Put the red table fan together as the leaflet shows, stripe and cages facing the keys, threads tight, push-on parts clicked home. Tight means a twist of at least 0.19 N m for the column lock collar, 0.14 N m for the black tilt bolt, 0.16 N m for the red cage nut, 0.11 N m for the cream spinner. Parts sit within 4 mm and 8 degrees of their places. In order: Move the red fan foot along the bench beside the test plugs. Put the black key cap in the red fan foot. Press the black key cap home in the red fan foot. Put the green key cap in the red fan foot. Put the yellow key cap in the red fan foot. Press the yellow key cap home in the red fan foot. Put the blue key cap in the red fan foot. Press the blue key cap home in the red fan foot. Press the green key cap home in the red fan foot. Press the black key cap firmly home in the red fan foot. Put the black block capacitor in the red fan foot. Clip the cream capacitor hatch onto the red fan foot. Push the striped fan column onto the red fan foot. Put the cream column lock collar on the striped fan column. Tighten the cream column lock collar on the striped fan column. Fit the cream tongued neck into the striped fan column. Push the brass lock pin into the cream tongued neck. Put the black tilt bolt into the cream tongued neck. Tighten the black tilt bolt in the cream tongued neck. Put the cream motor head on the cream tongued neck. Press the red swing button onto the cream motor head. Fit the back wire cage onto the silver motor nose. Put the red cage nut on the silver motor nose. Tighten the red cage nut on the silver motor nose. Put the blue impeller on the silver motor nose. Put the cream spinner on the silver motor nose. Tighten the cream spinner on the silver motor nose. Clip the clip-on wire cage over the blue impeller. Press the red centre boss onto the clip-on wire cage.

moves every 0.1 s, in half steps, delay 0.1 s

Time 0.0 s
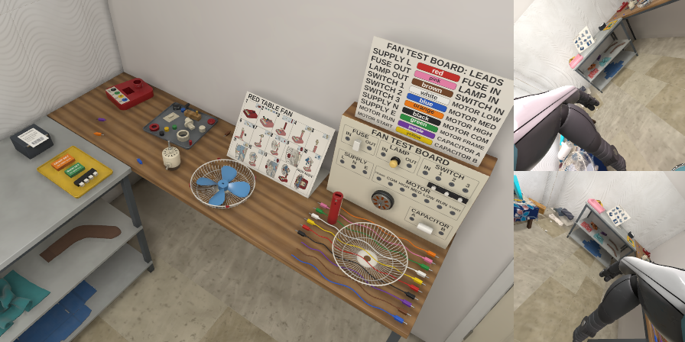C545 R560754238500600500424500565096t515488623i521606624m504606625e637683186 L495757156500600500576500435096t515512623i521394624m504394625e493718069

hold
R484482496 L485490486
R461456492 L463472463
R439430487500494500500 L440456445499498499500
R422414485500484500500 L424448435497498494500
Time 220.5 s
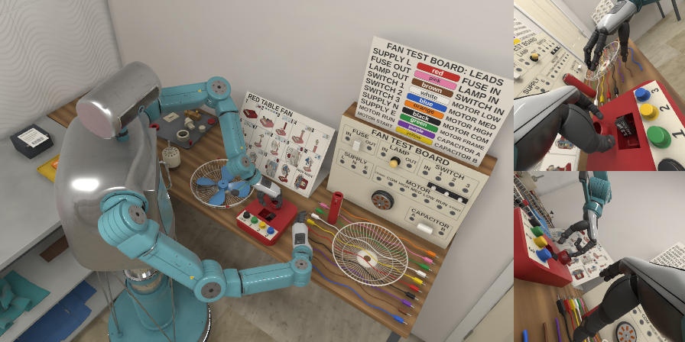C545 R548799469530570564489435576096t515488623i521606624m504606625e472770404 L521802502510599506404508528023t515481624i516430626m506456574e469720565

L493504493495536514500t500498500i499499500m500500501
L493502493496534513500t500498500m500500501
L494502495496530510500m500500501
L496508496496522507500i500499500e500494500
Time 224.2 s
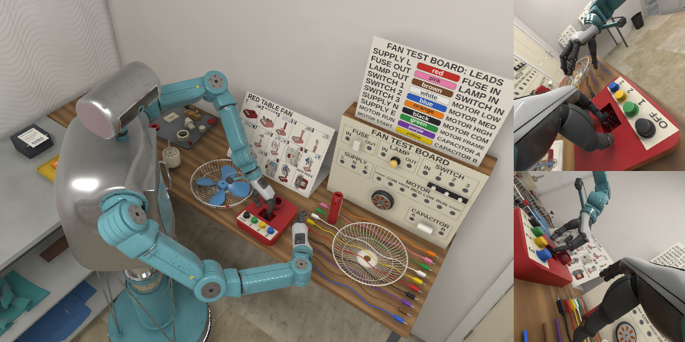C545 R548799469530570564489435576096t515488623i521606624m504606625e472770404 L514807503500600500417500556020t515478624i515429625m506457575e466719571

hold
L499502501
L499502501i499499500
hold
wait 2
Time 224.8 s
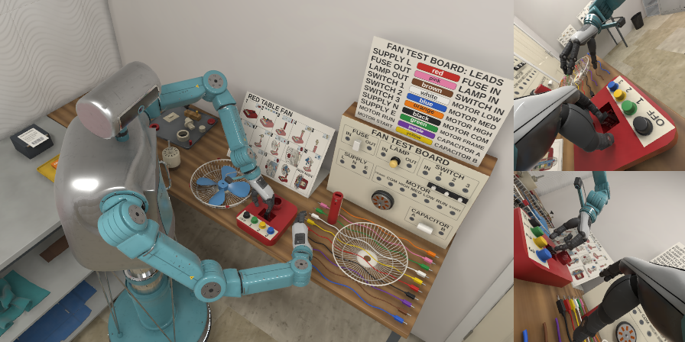C545 R548799469530570564489435576096t515488623i521606624m504606625e472770404 L513807504500600500417500556020t515478624i515429625m506457575e465719571

L507498498500498500500t500496500i500505500
L514496494500496500500
L522496488500496500500t500496500i500505500
L523498486500496500500t500496500i500503500
L518502489500496500500i501504499m500500499
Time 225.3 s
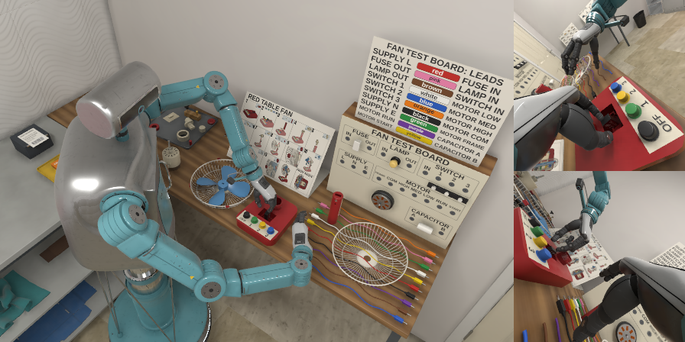C545 R548799470530570564489435576096t515488623i521606624m504606625e472770404 L516807502500600500416500554013t515473624i515434625m506457575e467718568

L508506494t500499500i500501500
L504508498t500499500i500503500
L501510499t500495499i500506499m500500498
L500512500t499500500i500499500m500500501
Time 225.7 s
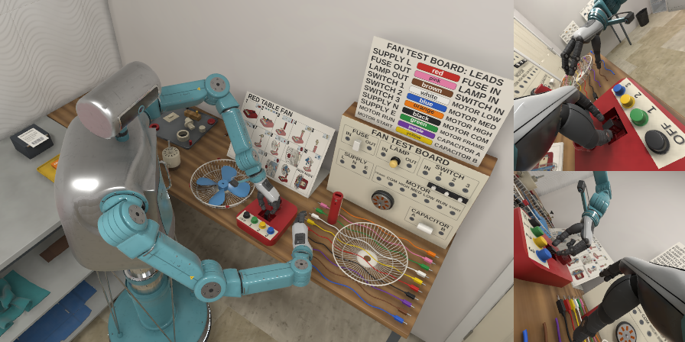C545 R548799469530570564489435576096t515488623i521606624m504606625e472770404 L518808501500600500415500553009t515471624i515437625m506457574e468720567

L500512500t500501500i500497500m500500501
L500514500
L500514500
L500510500
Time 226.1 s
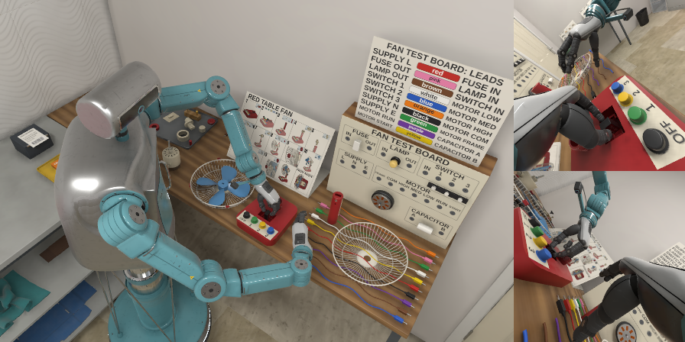C545 R548799469530570564489435576096t515488623i521606624m504606625e472770404 L518811501500600500415500553010t515471624i516436625m506457574e468722567

L500506500
hold
hold
hold
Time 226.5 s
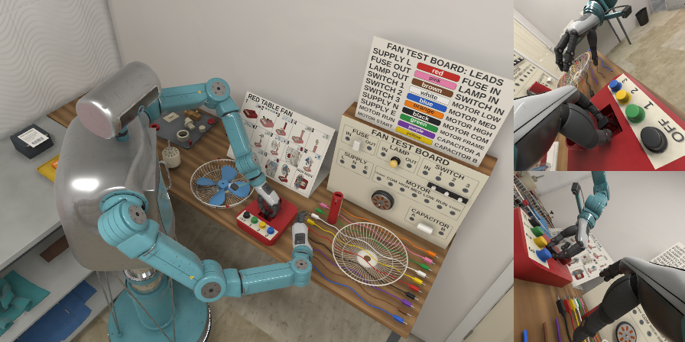C545 R548799469530570564489435576096t515488623i521606624m504606625e472770404 L518812501500600500415500553010t515471624i516435625m506457574e468723566

Lt500496500i500504500
hold
Lt500496500i500504500
Lt500497500i500504500
Lt500497500i500502500
Lt500499499i500502499
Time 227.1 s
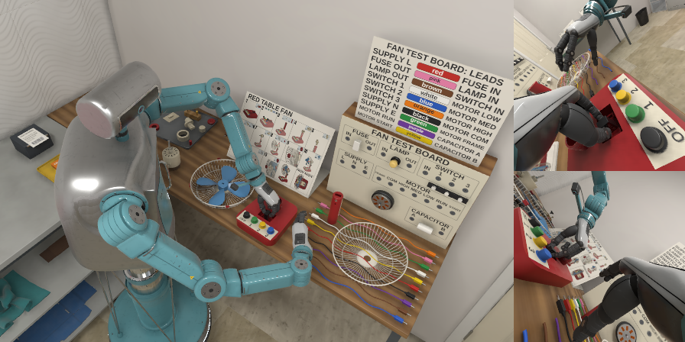C545 R548799469530570564489435576096t515488623i521606624m504606625e472770404 L518812501500600500415500553004t515467624i515439626m506457574e468723566

Lt500495498i501506498m500500498
Lt501491497i502510497m500500497
Lm500500497
Lm500500497
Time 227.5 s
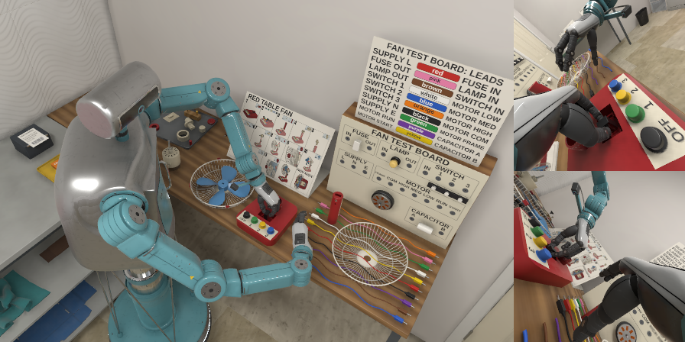C545 R548799469530570564489435576096t515488623i521606624m504606625e472770404 L518812501500600500415500553003t515467624i516441625m506456572e468723566

Lt501491497m500500497
Lm500500497
Lm500500497
L500494500
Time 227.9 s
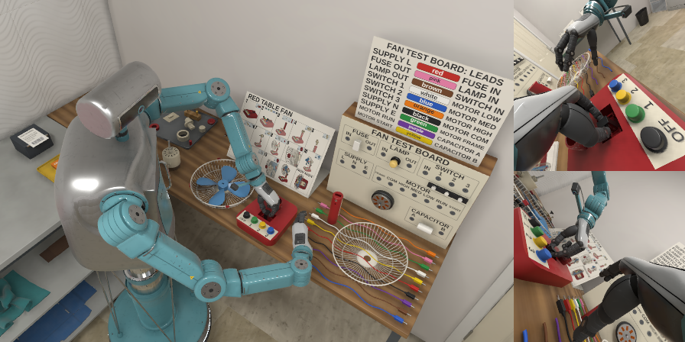C545 R548799469530570564489435576096t515488623i521606624m504606625e472770404 L518812501500600500415500553002t515466623i516441625m506456568e468723566

L500486500t501491498m500500497
L500476500e501478501
L500470500m500500497e501470501
L500466500
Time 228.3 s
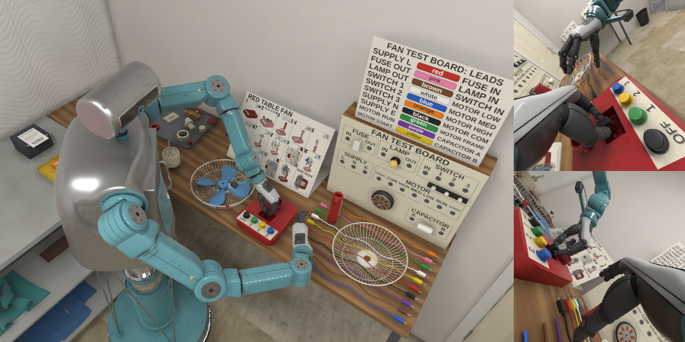C545 R548799469530570564489435576096t515488623i521606624m504606625e472770404 L518807501500600500415500553002t515466624i516441625m507456565e468719567

L500466500
L500474500m500499499
L500484500
L500492500
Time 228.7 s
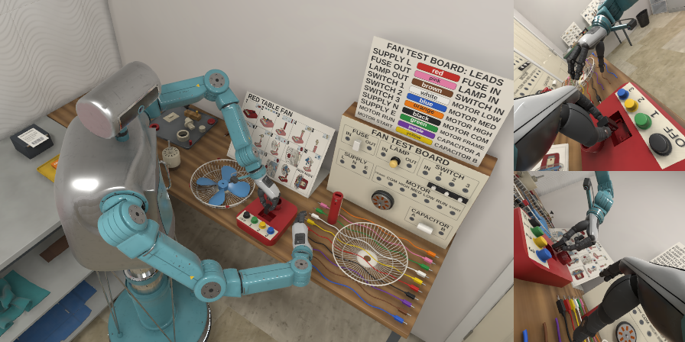C545 R548799469530570564489435576096t515488623i521606624m504606625e472770404 L518802501500600500415500553003t515466624i516441625m507455563e468715568

hold
hold
hold
L501500499499486499500t501492498i500507498
L500500497497470500500t501493498
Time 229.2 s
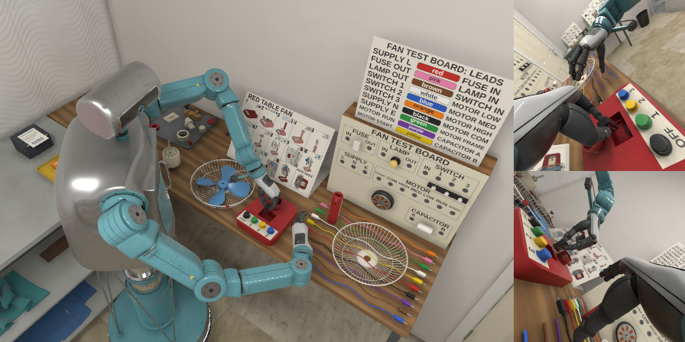C545 R548799469530570564489435576096t515488623i521606624m504606625e472770404 L518802501500600500413500550003t515466624i516441625m507455563e467716568

L499502499497456500500t501494498i500506498
L500504497496448499500i501506498e504530490
L500504497496444499500t501495499
L498502496496442499500
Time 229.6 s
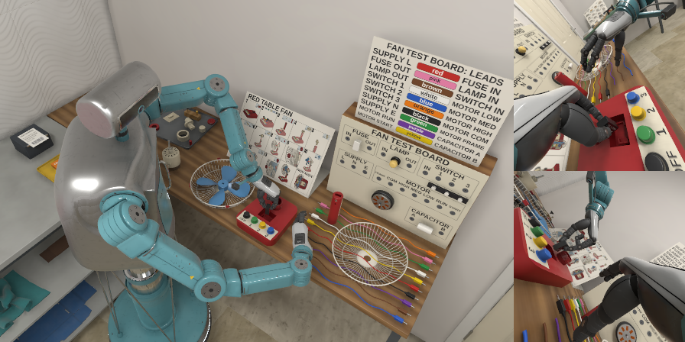C545 R548799470530570564489435576096t515488623i521606624m504606625e472770404 L518802500501600497401501515003t516466624i516441625m507455563e468722567

L498502496496440499500
L498502496496440499500i501505498e514522464
L500504497496442499500
L498504496497442500500m500500501
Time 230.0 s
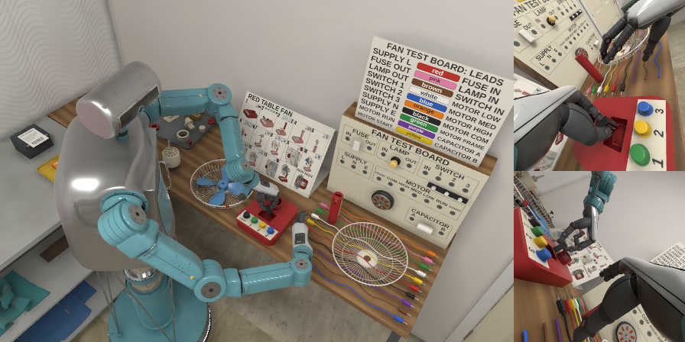C545 R548799469530570564489435576096t515488623i521606624m504606625e472770404 L518802499504600494404502471004t516467624i516441625m507455563e470728560

L498504496497440500500
L498502496497442497500e511520453
L498502496497446497500i500505499
L498504496497452500500
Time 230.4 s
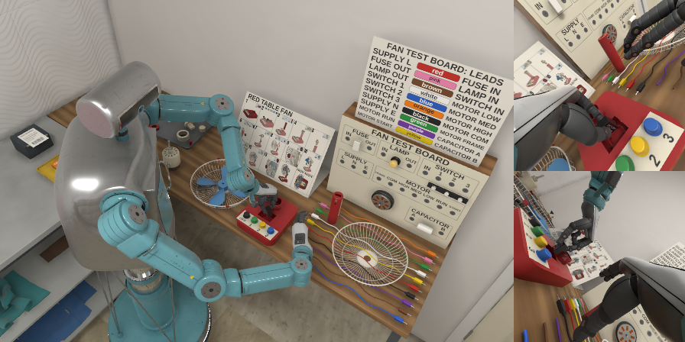C545 R548799469530570564489435576096t515488623i521606624m504606625e472770404 L518803499507600493425501433003t516466624i516440625m507455564e472733550

L500508497497464500500
L503510497499478499500
L505518494500490500500
L510520493
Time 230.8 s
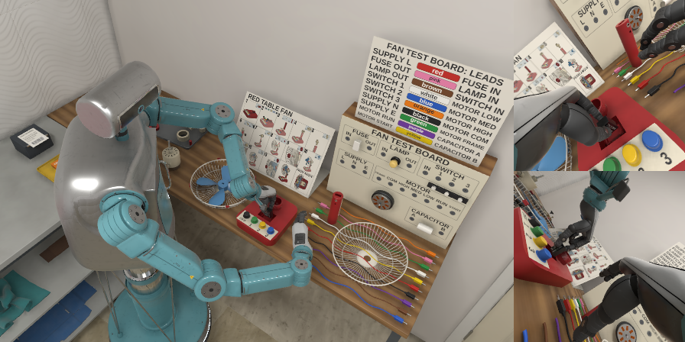C545 R548799470530570564489435576096t515488623i521606624m504606625e472770404 L518806498508599493440500420003t516466624i516440625m507455564e473737545

L512514490
L515506487
L516502488
L516502485
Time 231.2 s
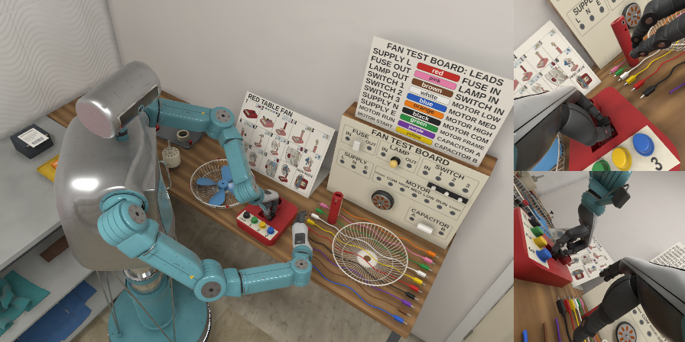C545 R548799470530570564489435576096t515488623i521606624m504606625e472770404 L521808495508599494439500420003t516466624i516440625m507455564e473738541

L518502487
L519500485e505494477
L519500485
L519500485t500495498i501506498
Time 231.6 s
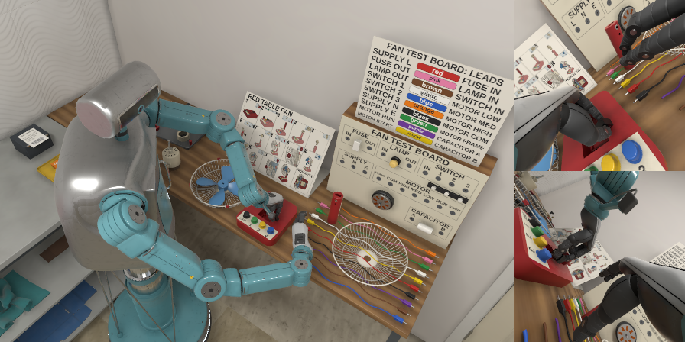C545 R548799469530570564489435576096t515488623i521606624m504606625e472770404 L525808492508599494439500421003t516466624i516440625m507455564e474737536

L516502485
L515502487e498510482
L511500491e497514489
L507500495e497512494
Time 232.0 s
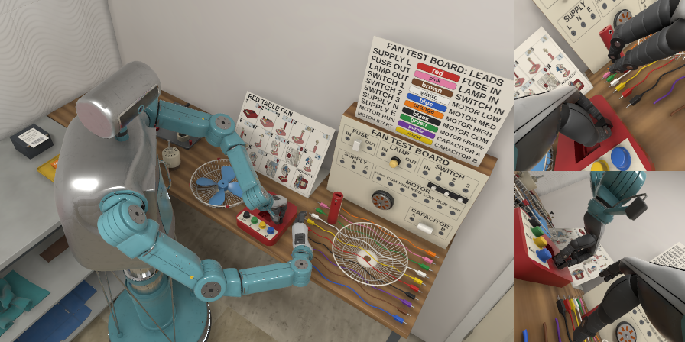C545 R548799469530570564489435576096t515488623i521606624m504606625e472770404 L528808489508599494439500420003t516466624i516441625m507455564e473739532

Le496512499
hold
hold
hold
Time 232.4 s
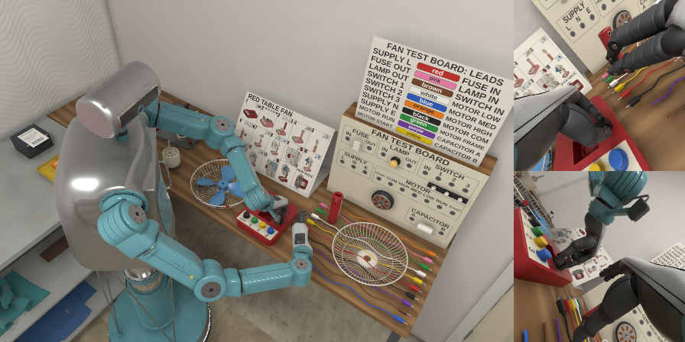C545 R548799469530570564489435576096t515488623i521606624m504606625e472770404 L529808489508599494439500421003t516466624i516441625m507455564e473741532

L500504500e497512500
L500508500t500495499i501504499e494516500
Lt500498500i500501500
Lt500501500i500499500
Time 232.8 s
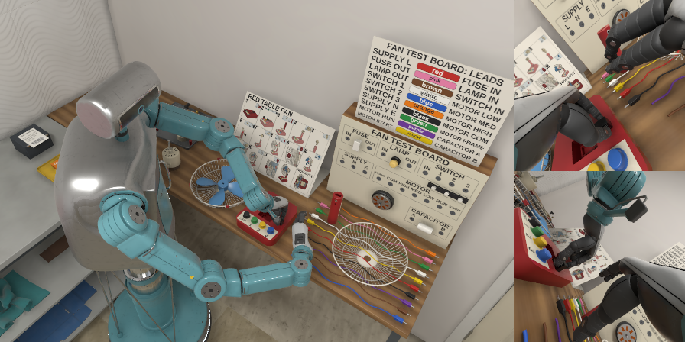C545 R548799469530570564489435576096t515488623i521606624m504606625e472770404 L529809489508599494439500421004t516467624i516440625m507455564e472743532

Lt500501500i500499500
Lt500502500i500498500
Lt500502500i499497500
Lt500502500
Li500498500m500501503
Lt500502500i500498500m500502504
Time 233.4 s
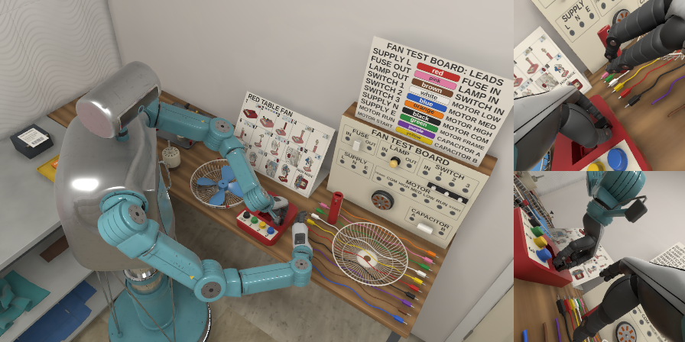C545 R548799469530570564489435576096t515488623i521606624m504606625e472770404 L529809489508599494439500421009t515470624i515437625m507455564e472743532

L499494501m500500503
L496488502m500502504
L496486502m500502504
L496488502m500501504
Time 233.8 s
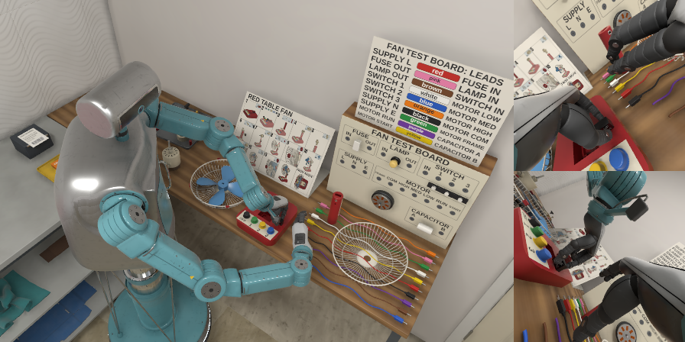C545 R548799469530570564489435576096t515488623i521606624m504606625e472770404 L528807490508599494439500421010t515471624i515435625m507458569e472742533

L499492501
hold
Lm500499502
hold
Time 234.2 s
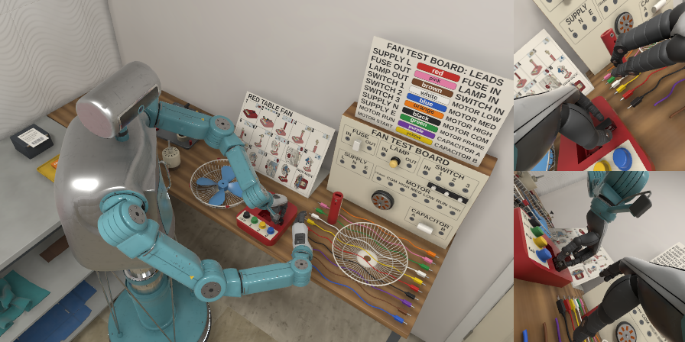C545 R548799469530570564489435576096t515488623i521606624m504606625e472770404 L528806490508599494439500421010t515471624i515435625m507457573e472741534

hold
L499500501m499499501
Lt500498500i500502500
L499500501t500496500i500504500
Li500504500
Lt500496500i500505500
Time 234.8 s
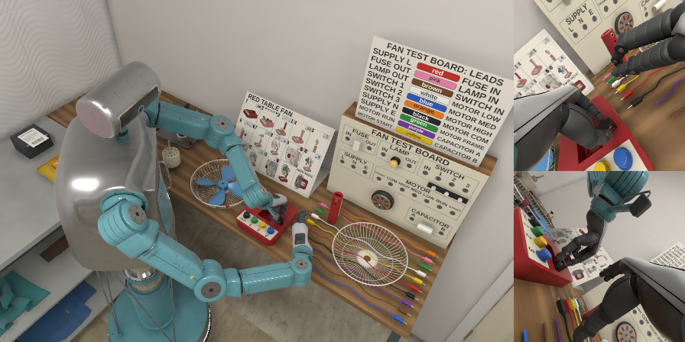C545 R548799469530570564489435576096t515488623i521606624m504606625e472770404 L528806490508599494439500421007t515469624i515437625m506457574e472741534

Lt500497500i500505500
Lt500497500i500501500
Lt500498499i500503499
Lt500497499i501505498m500500497
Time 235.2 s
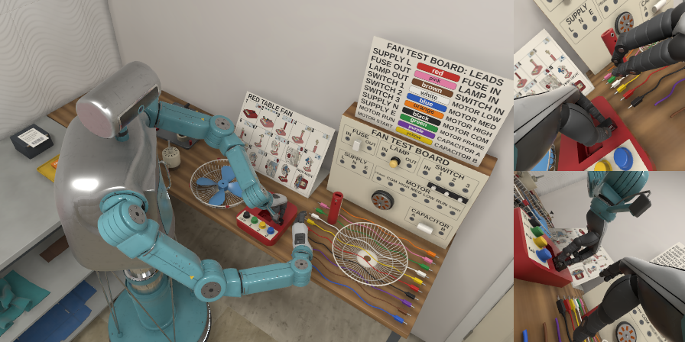C545 R548799469530570564489435576096t515488623i521606624m504606625e472770404 L528806490508599494439500421004t515467624i515439626m506456574e472741534

Lt500496499i501506498
Li501505499m500500497
Lt500495499m500500497
Lm500500497
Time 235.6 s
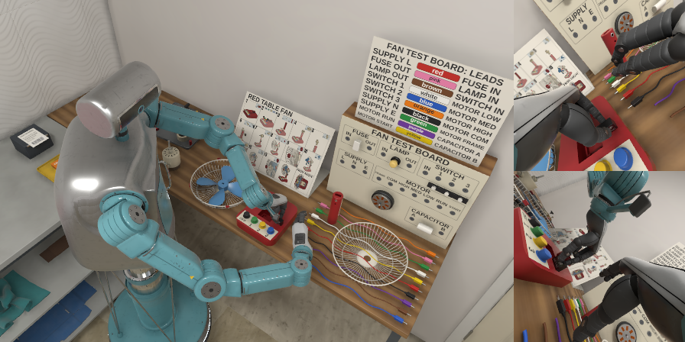C545 R548799469530570564489435576096t515488623i521606624m504606625e472770404 L528806490508599494439500421003t515467624i516441625m506456571e472741534

Lm500500497
hold
L496496504
L491492510
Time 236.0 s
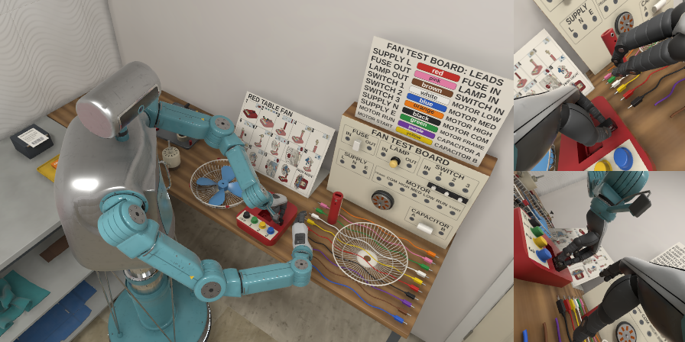C545 R548799469530570564489435576096t515488623i521606624m504606625e472770404 L528806490508599494439500421003t515467624i516441626m506456568e472741535

L481492518497500500500
L471498525
L467500530497498503500
L469502528497498503500
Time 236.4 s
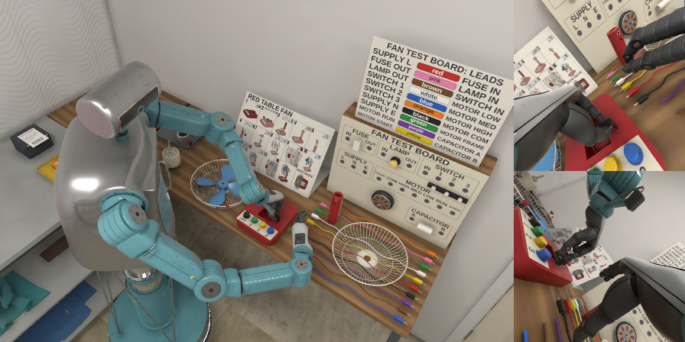C545 R548799470530570564489435576096t515488623i521606624m504606625e472770404 L523805494508599492439499421003t515467624i516441626m506456568e471742543

L475504521
L482506513499500501500
L489504509
L495502506
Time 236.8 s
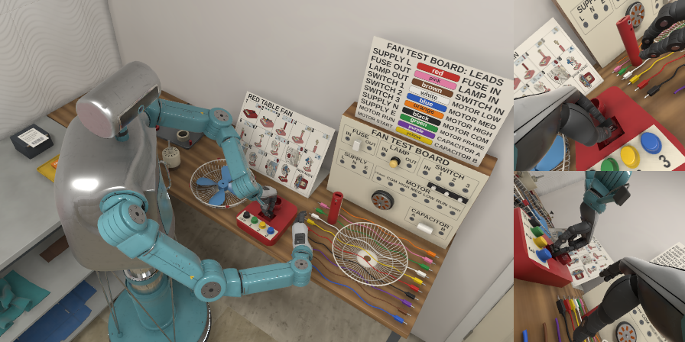C545 R548799469530570564489435576096t515488623i521606624m504606625e472770404 L518806498507599491440497420003t515467624i516441626m506456568e470743548

hold
hold
hold
L499510499501500499500
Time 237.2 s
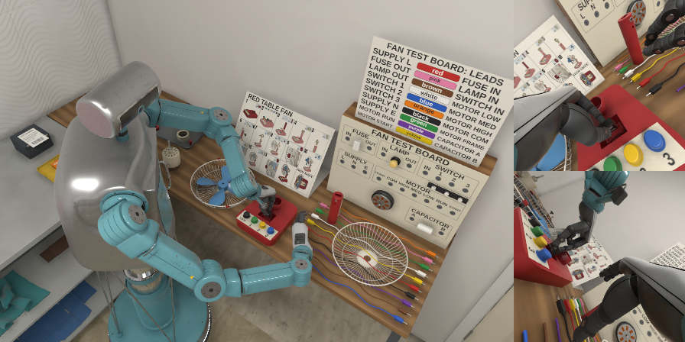C545 R548799469530570564489435576096t515488623i521606624m504606625e472770404 L517806499507599491440497420003t515467624i516441626m506456568e470743548

L497520500506500497500t501495499
L497520500
L500516500
L500510500
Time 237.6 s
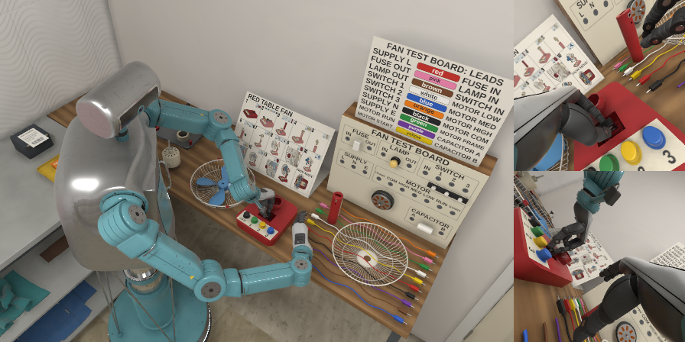C545 R548799469530570564489435576096t515488623i521606624m504606625e472770404 L517810499508599493440499420003t515467624i516441626m506456568e469745547

hold
hold
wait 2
L501504499500502500500
L501506499
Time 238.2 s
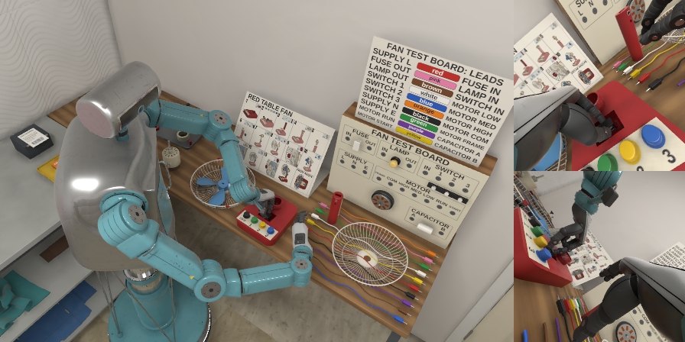C545 R548799469530570564489435576096t515488623i521606624m504606625e472770404 L517810499508599493439499420003t515467624i516441626m506456568e469745547

L501506499
L500504500e501496499
L500504500e503494500
hold
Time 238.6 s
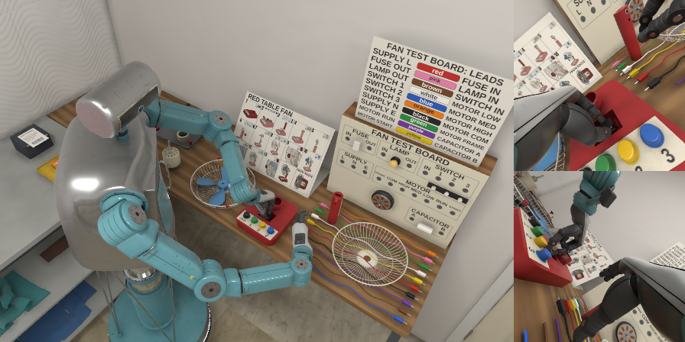C545 R548799469530570564489435576096t515488623i521606624m504606625e472770404 L517811499508599493439500421003t516467624i516441626m506456568e469745546

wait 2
Lt501498499i500502499
Lt500499500i500499500
Lt500501500
Lt500502500i500498500
hold
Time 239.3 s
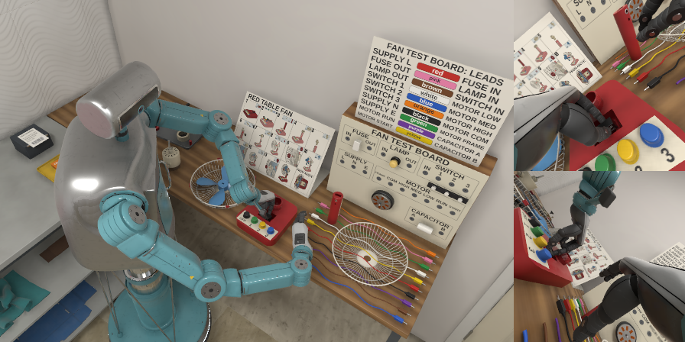C545 R548799469530570564489435576096t515488623i521606624m504606625e472770404 L517812499508599493439500421003t516467624i516440625m506456568e469745546

hold
hold
L500500500t500503501i500498501
Lt500504501i499496501
L500498500t500505501
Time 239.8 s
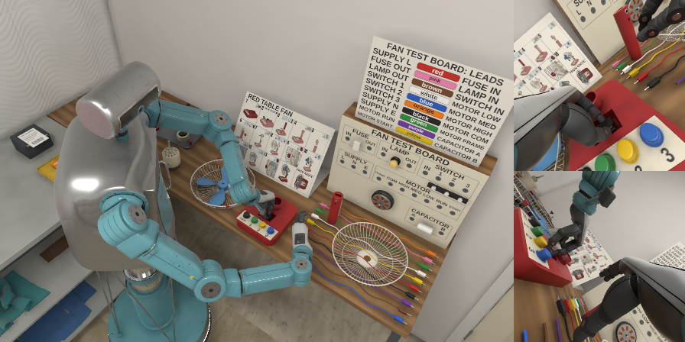C545 R548799469530570564489435576096t515488623i521606624m504606625e472770404 L517812499508599493439500421003t516467624i516440625m506456568e469745546

L500496500t500506501i499495500
L500494500t500507501i499494500
L500490500t500509501i499492501
L500484500t500510501i499492501
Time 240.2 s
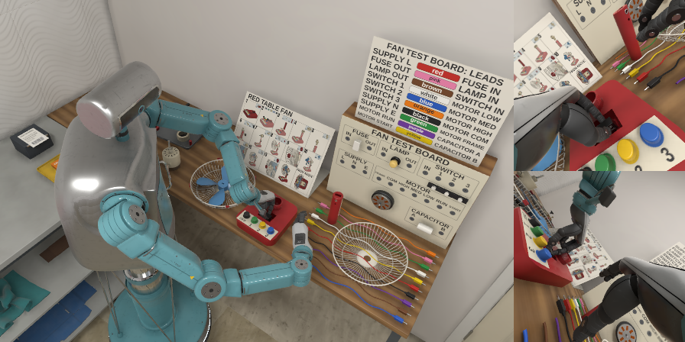C545 R548799469530570564489435576096t515488623i521606624m504606625e472770404 L517811499508599494439500421004t516466624i516439625m506456568e470744546

L501484501t500510501i499492501
L501482501t499505500
L500482503500500500500t500498500
L499484501t500495500i500497500
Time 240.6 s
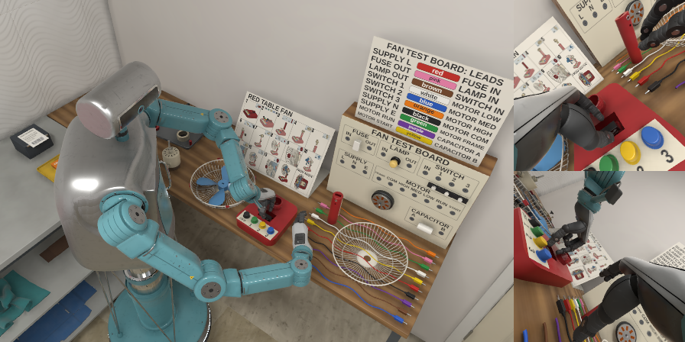C545 R548799469530570564489435576096t515488623i521606624m504606625e472770404 L517807499508599493439500421017t515476625i515433626m506456568e470743547

L500490500i500499500
L501494499i500502500m500500502
Li500504500m500501503
Lm500501504
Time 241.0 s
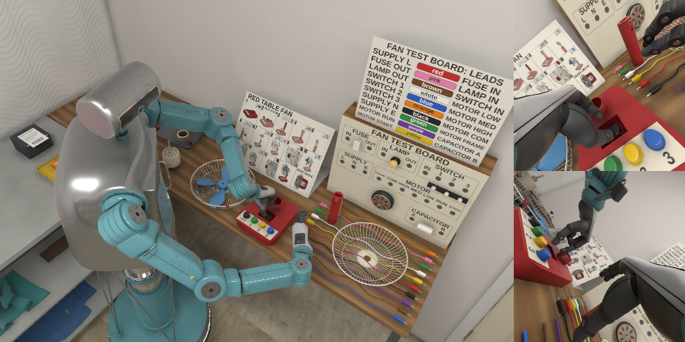C545 R548799469530570564489435576096t515488623i521606624m504606625e472770404 L517805499508599493439500421013t516472625i515432626m506456569e470742548

Li500503499m500501503
Lm500500502
Lm500500502
L494486503m500499502
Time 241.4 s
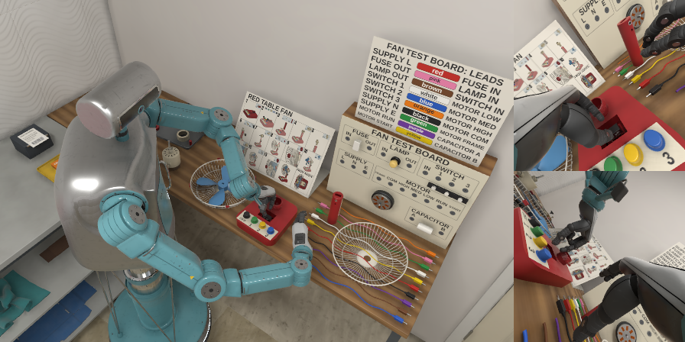C545 R548799469530570564489435576096t515488623i521606624m504606625e472770404 L517805499508599493439500421010t516472625i515435625m506458572e470742547

L488462510
L488460510m500499501
L493478505
hold
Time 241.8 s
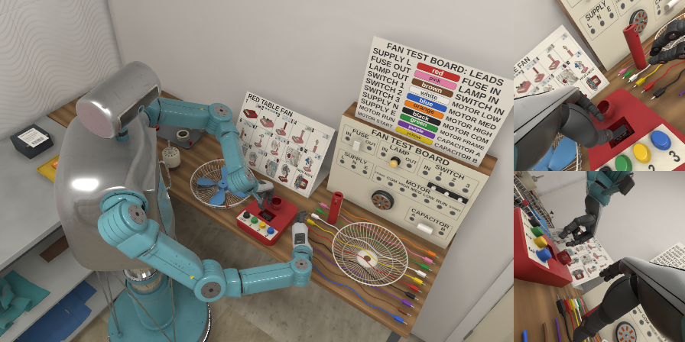C545 R548799470530570564489435576096t515488623i521606624m504606625e472770404 L515798500509599493439500421011t516472625i515435625m506457574e470740551

L500500500
hold
Lt499501500i500498501m500500501
Lt499509501i500488502m499499511
Lt499524502i501478502m498490532
Lt500530500i504468499m498462546
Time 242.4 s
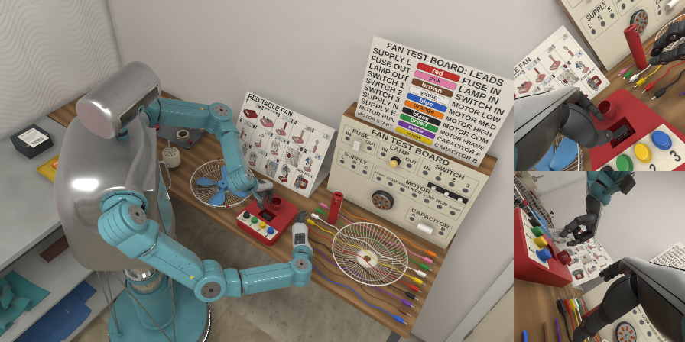C545 R548799469530570564489435576096t515488623i521606624m504606625e472770404 L515798500508599493439500421020t515477626i515427627m506457582e470740551

Lt500530497i503472497m498441537
Li504483497m500449517
Lt500510497m501476501
Lm500491499
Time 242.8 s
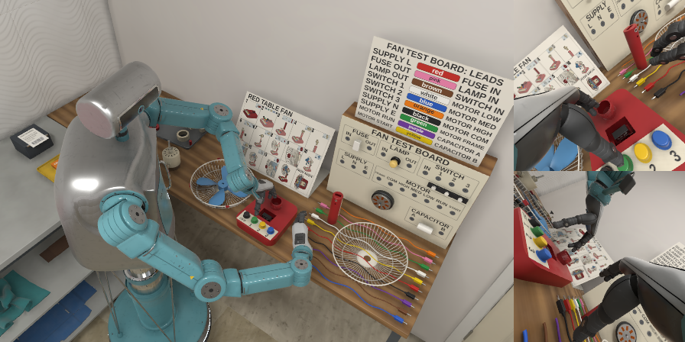C545 R548799469530570564489435576096t515488623i521606624m504606625e472770404 L515798500508599493439500421096t515510624i520395625m504399626e470740551

Li501499500
Lm500497500
hold
hold
hold
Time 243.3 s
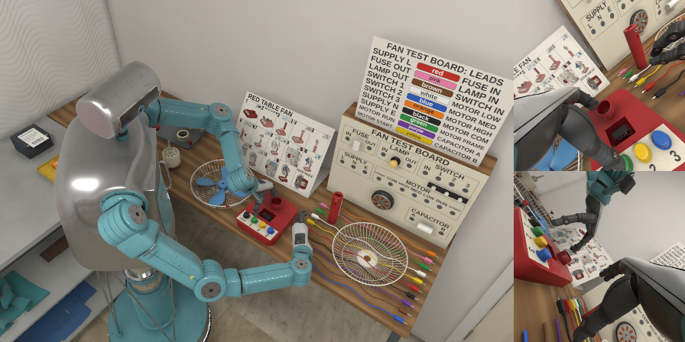C545 R548799469530570564489435576096t515488623i521606624m504606625e472770404 L515798500508599493439500421096t515512623i521395624m504394625e470740551

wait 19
L487500520t500490502i500503501m500504500e495494523
L473498541t500485502i500509501m500509500e488492546
L468496552t500483501i500512500m500513500e481494553
L470496551499496501500t500488500i500510499m500513500e480496552
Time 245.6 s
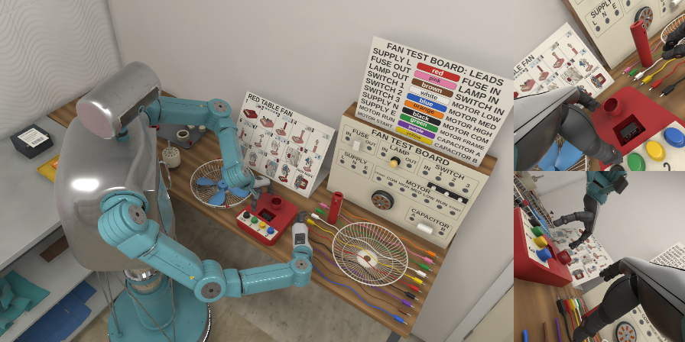C545 R548799470530570564489435576096t515488623i521606624m504606625e472770404 L511798507509599493439500421079t515498625i521405626m504403625e468739558

L470498551500494503500t500489500i500509500m500512501
L471496552500492503500t500487500i500512500m500512500
L469494561500490506500t500485500i500513500m500512500
L466494569500486506500t500489500i500511500m500512500
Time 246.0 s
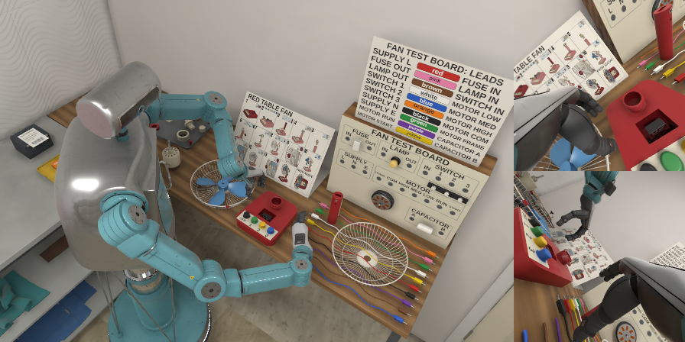C545 R548799469530570564489435576096t515488623i521606624m504606625e472770404 L504797519507600493444498417048t515482625i521419625m504419625e463738569

L460494582500482506500t500491500i500512500m500512500e459486563
L456492592499480507500t500492500i500512500m500512500e451482569
L453490598500478508500t500500499i500501500m500501500e441480573
L452492603500476508500t501496499i500502499m500502499e435482568
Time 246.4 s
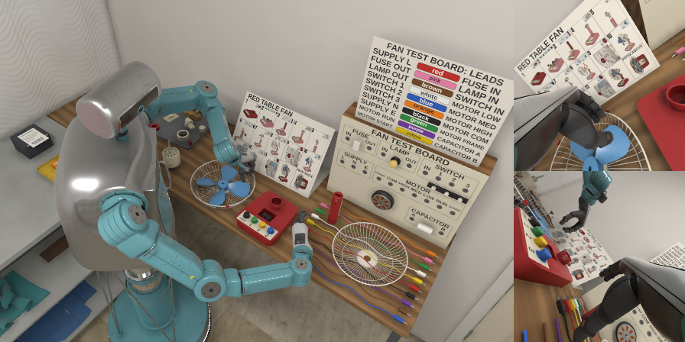C545 R548799470530570564489435576096t515488623i521606624m504606625e472770404 L495795539503600493456496410027t515473624i521431625m504431626e452735584

L451492604502474507500t500497500i500504500m500504500e431476564
L449492603502474507500t500498500i500504500m500503500
L454492591502478507500t500498500i500503500m500502500
L459494577502480507500t500501500i501500500
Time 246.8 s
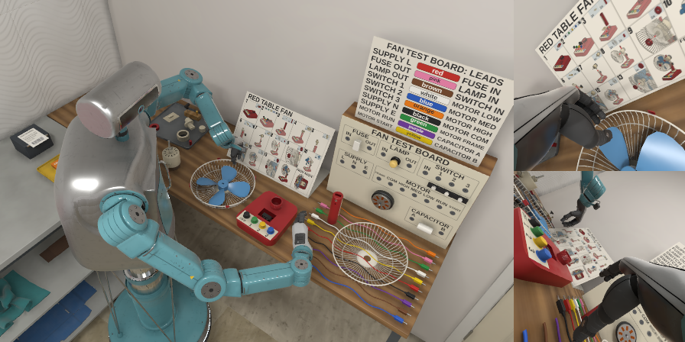C545 R548799470530570564489435576096t515488623i521606624m504606625e472770404 L484794560500600494474494404022t515471624i521434625m504434625e436730596

L463496567502480507500t500497500i500502500m500502500
L466496564502482504500t500500501i500501500
L466496564502484504500t500498500i500502500
L466496561502484504500t500501500i500501500
